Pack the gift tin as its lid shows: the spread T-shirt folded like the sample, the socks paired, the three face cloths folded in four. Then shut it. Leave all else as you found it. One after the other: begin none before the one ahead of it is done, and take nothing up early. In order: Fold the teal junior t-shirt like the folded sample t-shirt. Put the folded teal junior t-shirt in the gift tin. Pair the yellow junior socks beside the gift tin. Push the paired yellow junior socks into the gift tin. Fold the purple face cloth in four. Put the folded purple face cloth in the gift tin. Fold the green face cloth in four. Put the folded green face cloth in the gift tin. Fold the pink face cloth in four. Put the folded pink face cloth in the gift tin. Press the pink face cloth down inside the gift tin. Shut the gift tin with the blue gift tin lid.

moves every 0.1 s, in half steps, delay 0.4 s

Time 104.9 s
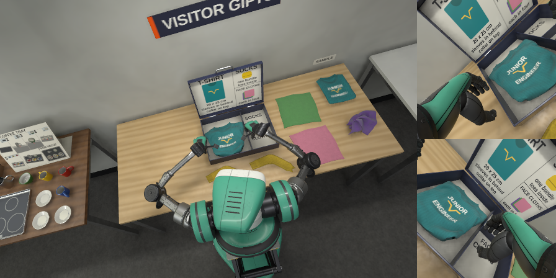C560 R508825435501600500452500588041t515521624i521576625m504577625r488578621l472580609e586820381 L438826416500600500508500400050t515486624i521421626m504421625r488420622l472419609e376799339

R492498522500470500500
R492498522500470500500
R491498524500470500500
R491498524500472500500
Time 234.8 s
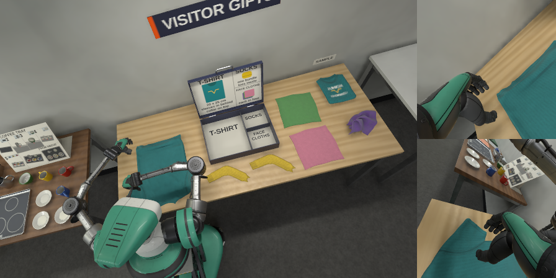C560 R328832355500600500402500522054t515512625i521581626m504581625r488582621l472583610e436785369 L309831426500600510504510401054t515488624i521418625m504419625r488418622l473416609e270788322

R467524493500504500500 L495526522494496501500
R462530492500506500500 L494534523494494501500
R464536491500506500500 L494540523494492501500
R468540492500506500500 L494542523493492499500
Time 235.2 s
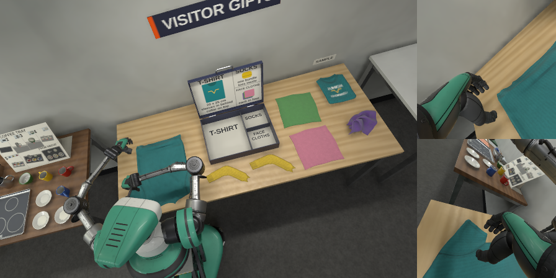C560 R324834354500600500403500523054t515512625i521581626m504581625r488582621l472583610e432786369 L309833428500600508506508401054t515488624i521418625m504419625r488418622l473416609e271789324

R472540493502506501500 L495542519493492499500
R480544493502506501500 L497544516496494499500
R484544497e481516497 L498544512497494500500
R490540497500502500500e486514498 L498542509
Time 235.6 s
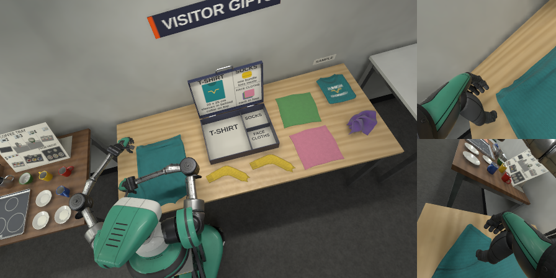C560 R317841353501600500404501527054t515512625i521581626m504581625r488582621l472583610e424789369 L307841433500600503511503401054t515488624i521418625m504419625r488418622l473416609e276792328

R494534498e493514499 L499534504e508508506
R497528497e497514500 L499528502500500500500
R497518500 L500516500
R500512500 L501510498
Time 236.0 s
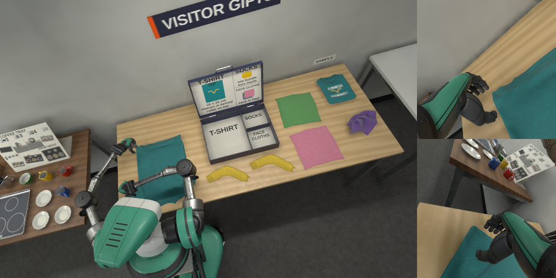C560 R313850352500600500404500529054t515512625i521581626m504581625r488582621l472583610e419792368 L307850435500600500515500401054t515488624i521418625m504419625r488418622l473416609e280796331

hold
hold
L500500500
hold
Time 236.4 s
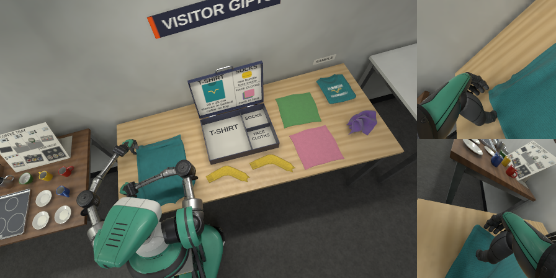C560 R312855352500600500404500529054t515512625i521581626m504581625r488582621l472583610e418795368 L306855435500600500515500401054t515488624i521418625m504419625r488418622l473416609e281797332

R500504500 L500504500
R500508500 L500508500
R501510498 L500510500
R501508498 L501512498
R500510500 L501512498
R500510500 L501512498
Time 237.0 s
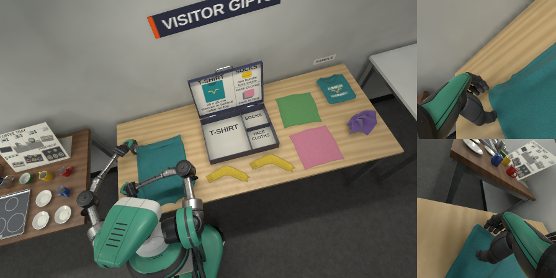C560 R313856352500600500404500529054t515512625i521581626m504581625r488582621l472583610e418795368 L306856436500600500515500401054t515488624i521418625m504419625r488418622l473416609e281798332

hold
hold
Rm501500501
hold
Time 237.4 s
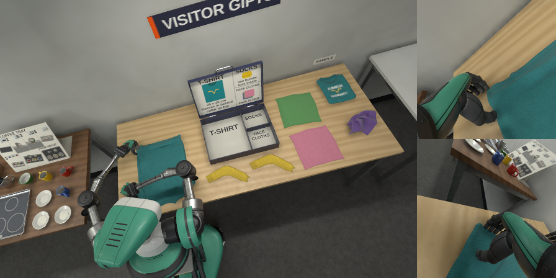C560 R313858352500600500404500529054t515512625i521581626m504581625r488582621l472583610e418797368 L306858436500600500515500401054t515488624i521418625m504419625r488418622l473416609e281799332

Rt500503500i500497500m500498501r500497500l500498500 Lt500497500i500503500m500503500r500503500l500503500
R501504498t500505500i500495500m500495500r500495500l500496500 Lt500495500i500505500m500505500r500505500l500505500
R503504500m500495500 L500502497i500505500m500505500r500505500l500505500
R504504498t500505500i500494500m500495500r500495500l500496500 Lt500495500i500505500m500505500r500505500l500505500
R506504499i500494500m500495500r500495500l500496500 L500502497t500496500i500505500m500505500r500505500l500505500
R506504499t500505500i500494500m500495500r500495500l500496500 L500502497t500496500i500505500m500505500r500505500l500505500
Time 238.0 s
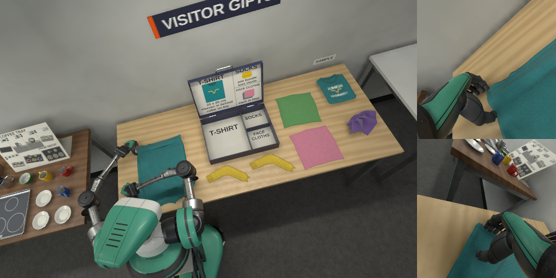C560 R313858352500600500404500529052t515513625i521580626m504580626r488580621l472582610e418797368 L307858435500600500515500401052t515487624i521420625m504420625r488420622l473418609e281799332

Rt500505500i500494500m500495500r500495500l500496500 L500504497t501496500i500505500m500505500r500506500l500505500
R504504498t500505500i500494500m500495500r500496500l500496500 L500504497t501496500i500505500m500505500r500506500l500505500
Rt500506500i500493500m500495500r500496500l500496500 L500504497t501495500i500505500m500505500r500506500l500505500
R503504500t500506499i500493499m500495500r500496500l500495500 L500504497i500505500m500505500r500506500l500505500
